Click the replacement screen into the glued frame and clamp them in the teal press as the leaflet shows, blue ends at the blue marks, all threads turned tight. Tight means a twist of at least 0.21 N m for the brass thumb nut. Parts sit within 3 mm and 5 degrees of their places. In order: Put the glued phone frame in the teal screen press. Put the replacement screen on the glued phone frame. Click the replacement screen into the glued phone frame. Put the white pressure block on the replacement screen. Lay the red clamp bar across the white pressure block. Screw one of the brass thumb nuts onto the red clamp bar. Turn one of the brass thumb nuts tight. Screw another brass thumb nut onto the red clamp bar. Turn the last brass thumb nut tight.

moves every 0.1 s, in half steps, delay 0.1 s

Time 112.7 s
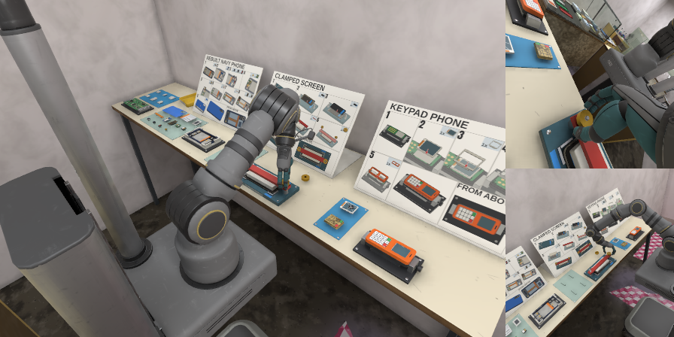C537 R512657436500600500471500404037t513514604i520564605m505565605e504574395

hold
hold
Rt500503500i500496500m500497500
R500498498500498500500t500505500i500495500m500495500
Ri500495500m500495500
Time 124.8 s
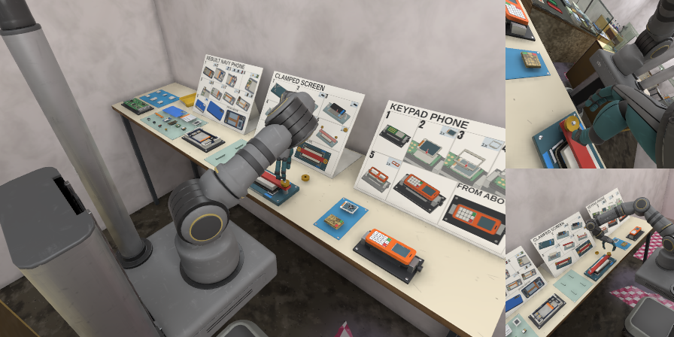C537 R512646436500600500476500403047t513509604i520569605m505569605e512576388

R500476500500394500500e471458499
R500482500500414498500e476460494
R500486500500436498500
R502492500500464500500
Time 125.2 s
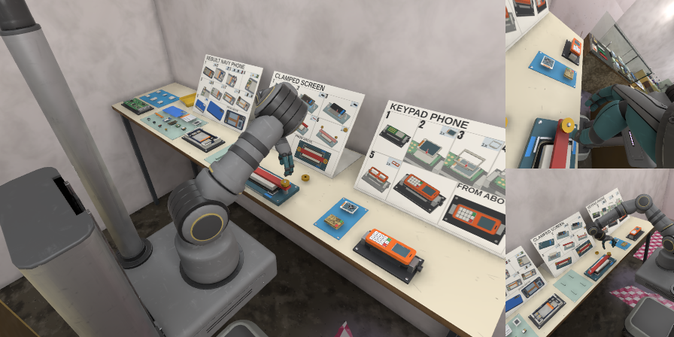C537 R512642437500600500533500406047t513509604i520569605m505569605e508570387

hold
hold
hold
B500504500
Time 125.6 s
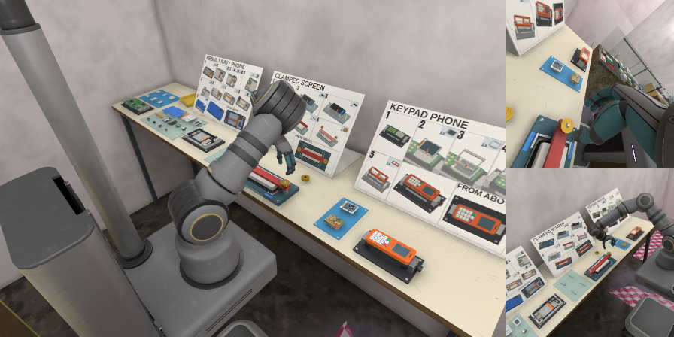C537 R512642437500600500540500408047t513509604i520569605m505569605e507569386

B500515500
R498500500 B500530500
B500544500
B500554499
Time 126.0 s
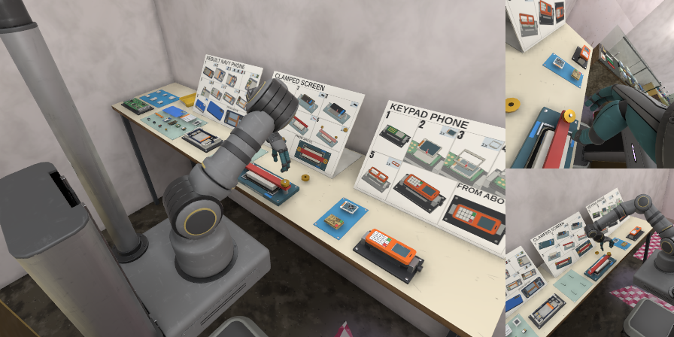C537 R505642444500600500540501408047t513509604i520569605m505569605e500569394

B500558499
B501556500
B501549500
B500537500
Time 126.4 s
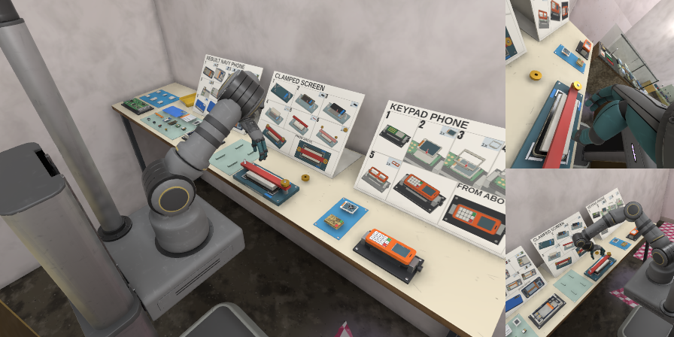C537 R488642462500600500539500408047t513509604i520569605m505569605e484569411

B500522500
hold
hold
hold
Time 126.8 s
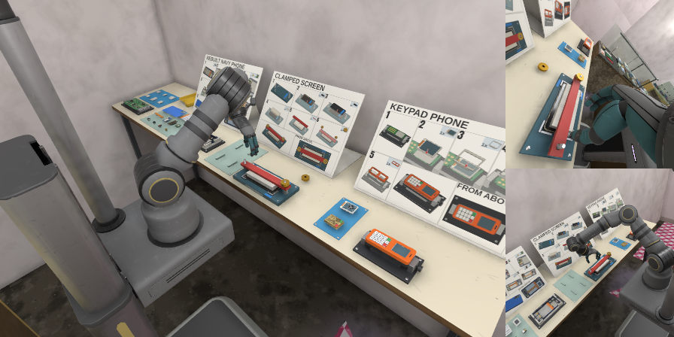C537 R485642465500600500539500408047t513509604i520569605m505569605e480569415

hold
hold
hold
hold
R516502496500486500500
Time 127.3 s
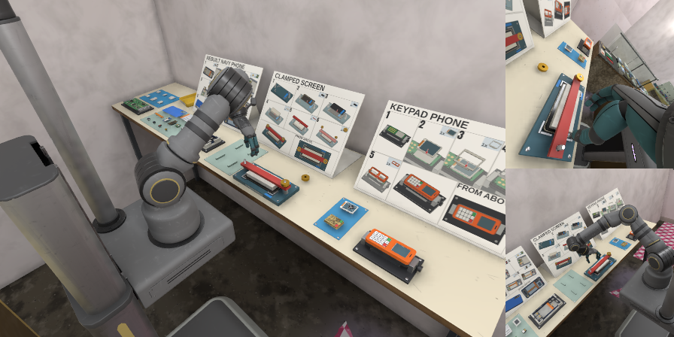C537 R485642465500600500539500408047t513509604i520569605m505569605e480569415

R532504494498470500500
R555506490498448499500
R573508486497430497500
R593512483499410496500
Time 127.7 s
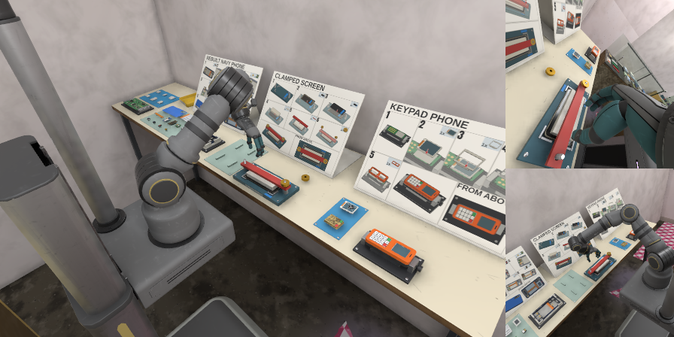C537 R492643464500600499559499419047t513509604i520569605m505569605e481567411

R604514480499398496500
R612514478499388494500e511472404
R614514478499386494500
R612516478500388494500
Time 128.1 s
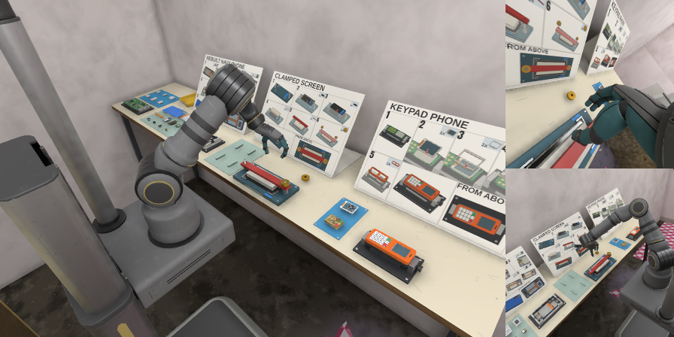C537 R511646460503600499596496472047t513509604i520569605m505569605e483562394

R604522480500396494500
R582540483503418495500
R559558487503442497500e532538455
R531560492502470500500e533542477
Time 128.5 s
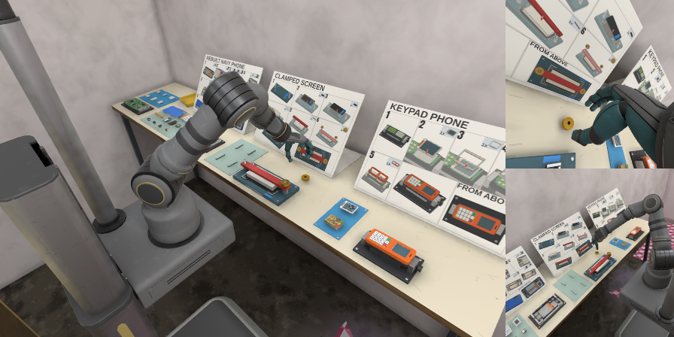C537 R528651457506600501595494531047t513510604i520569605m505569605e486564381

R514550497502486500500
R504528501
hold
hold
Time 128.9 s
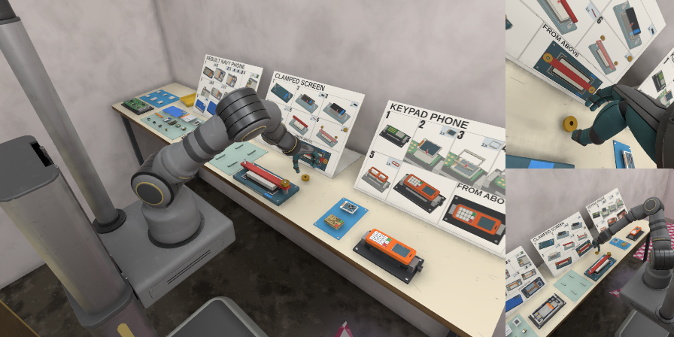C537 R531659456506600503591493540047t513510604i520569605m505569605e490568380

R500500500
hold
R500502500
R500516500
R500530500
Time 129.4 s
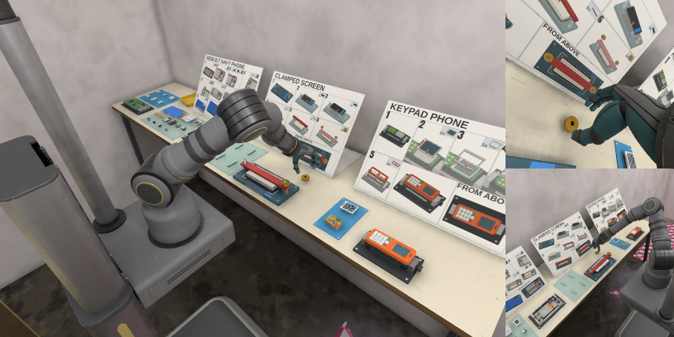C537 R531660457507600503591493540047t513510604i520569605m505569605e490569380

R500540500
R498538500
R498536500
R500528500
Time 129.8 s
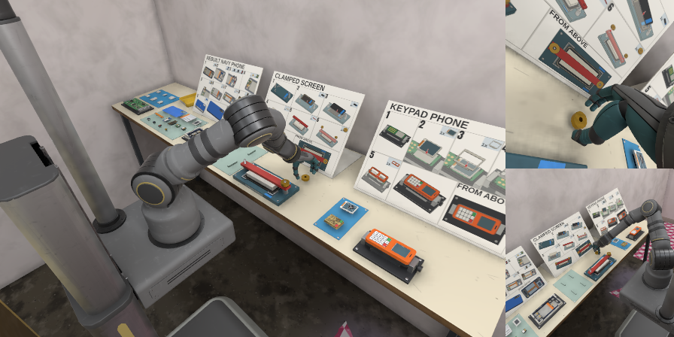C537 R531667457506600503591493540047t513510604i520569605m505569605e493573382

R500518500
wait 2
R500500500
hold
Rt500503500i500497500m500498500
Rt500509500i500491500m500492500
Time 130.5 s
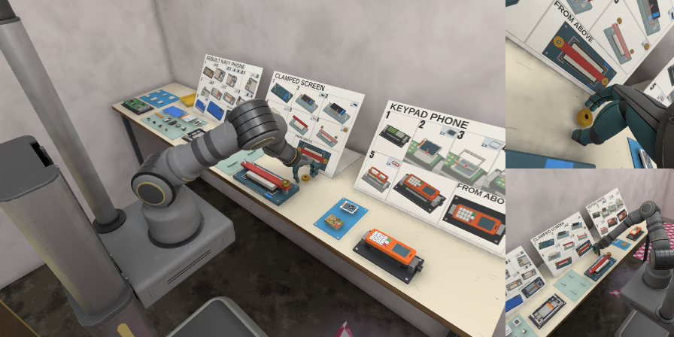C537 R531669457506600503591493540046t512510604i520568605m505569605e494575382

Rt500512500i500488500m500488500
Rt500511500i500490500m500489500
Rt501507499i499497499m500497499
Rt502519495i499492498m500492497
